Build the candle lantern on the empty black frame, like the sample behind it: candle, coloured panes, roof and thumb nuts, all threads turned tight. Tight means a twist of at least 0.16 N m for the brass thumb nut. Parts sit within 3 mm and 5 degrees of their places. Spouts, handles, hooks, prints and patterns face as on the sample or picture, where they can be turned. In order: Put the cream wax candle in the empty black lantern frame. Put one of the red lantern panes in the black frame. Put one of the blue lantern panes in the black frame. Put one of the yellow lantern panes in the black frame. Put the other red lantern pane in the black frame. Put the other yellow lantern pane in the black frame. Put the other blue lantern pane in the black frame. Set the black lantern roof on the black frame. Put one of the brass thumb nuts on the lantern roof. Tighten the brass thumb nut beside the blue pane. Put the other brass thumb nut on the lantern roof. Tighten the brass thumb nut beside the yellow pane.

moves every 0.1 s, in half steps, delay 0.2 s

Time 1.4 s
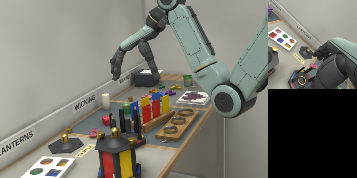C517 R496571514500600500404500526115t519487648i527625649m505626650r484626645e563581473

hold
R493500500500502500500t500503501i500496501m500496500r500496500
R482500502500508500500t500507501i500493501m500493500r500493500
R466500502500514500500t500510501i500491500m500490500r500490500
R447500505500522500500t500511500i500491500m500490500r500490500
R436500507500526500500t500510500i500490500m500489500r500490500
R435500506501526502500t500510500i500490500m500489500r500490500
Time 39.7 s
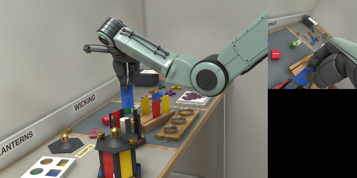C517 R486591547502600508532491594000t519546648i530563650m508564649r486551567e549564469

R500550500
R502556499
R500558500
R500558500
R502548499
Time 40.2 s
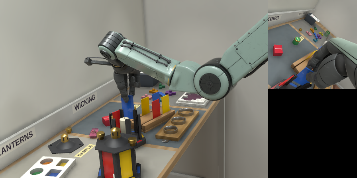C517 R486603547502600508532492594000t519546648i530563650m508564649r486551567e551567468

R500536500
R500522500
R502510499
hold
R500500500
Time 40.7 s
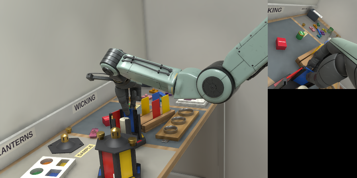C517 R486613547502600508532491594000t519546648i530563650m508564649r486551567e552568467

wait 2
R500500500t500510497i499495498m500496498
R500502500t500503499i500498499m500499499
Rt500499500i500501500m500501500
hold
Rt500499500i500501500m500501500
R500500500i500501500m500501500
R500494500t500497500i500503500m500503500
R500484500t500494500i500508500m500507500r500499504
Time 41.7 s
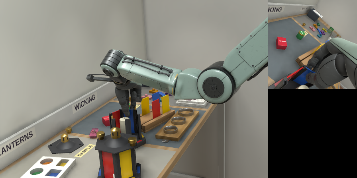C517 R486614547502600508532491594002t519544648i531565650m508566650r486551567e552568467

R500470500500496500500r500499506
R501458502500492500500t500497500i500506500m500505500r500499507
R504456502500484500500r500499507
R505460508500474500500r500499506
R510472520500468500500r500499504
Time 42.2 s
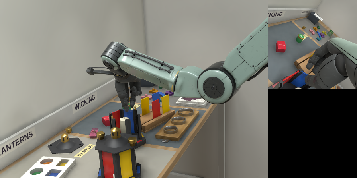C517 R486605547501600509525491596015t519539648i531573650m508574649r486550575e553569467

R514482534500468500500r500499502
R518492540498466501500
R520496547498466501500r500500501
R521500548500466500500
R522502545500466500500
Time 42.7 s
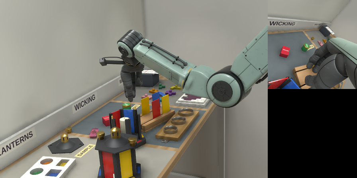C517 R490601557499600508493492599016t519538648i531574650m508574649r486548579e561572471

R522502545498466501500
R521500548500466500500
R521500548500466500500
R523500547500468500500
R523498547500468500500
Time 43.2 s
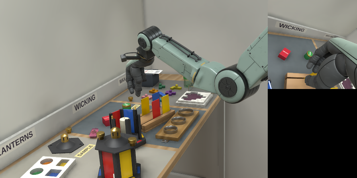C517 R496601571497600506458493590016t519538648i531574650m508574649r486549580e568572479

R520498547498466501500
R520502547498466501500
R521506544500470500500
R516520533500476500500
R509532522501484502500
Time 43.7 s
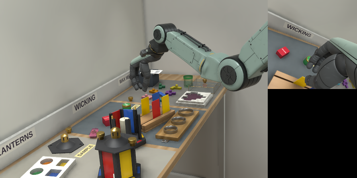C517 R501602582496600504434494575016t519538648i531574650m508574649r486549580e573566490

R506534510501492502500
R502526503
R499516498
hold
hold
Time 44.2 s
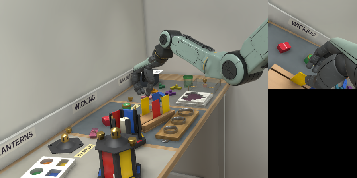C517 R503609586495600504428494569016t519538648i531574650m508574649r486549580e574565493

hold
R500504500
R500510500
R500516500
R500522500
R500524500
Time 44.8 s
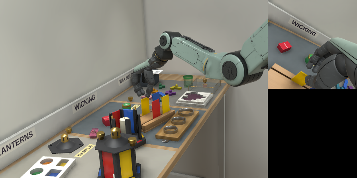C517 R502610586495600504428493570016t519538648i531574650m508574649r486549580e575566492

R500524500
R500518500
R500512500
hold
hold
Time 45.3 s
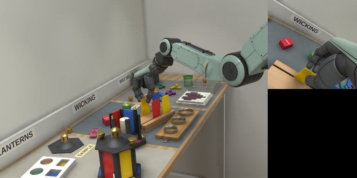C517 R502616586495600504428494570016t519538648i531574650m508574649r486549580e575566492

Rt500501500m500499500
Rt500504500i500496500m500496500
hold
Rt500504500i500496500m500496500
Rt500504500i500496500m500496500
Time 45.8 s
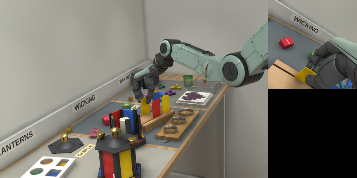C517 R502617586495600504428494570010t519541648i531571650m508571650r486549580e575566492

Ri500496500m500496500
Rt500504500i500496500m500495500
Rt500504500i500496500m500495500
Rt500499500i500496500m500499500
Rt501504498i499499499m500499498r500500499
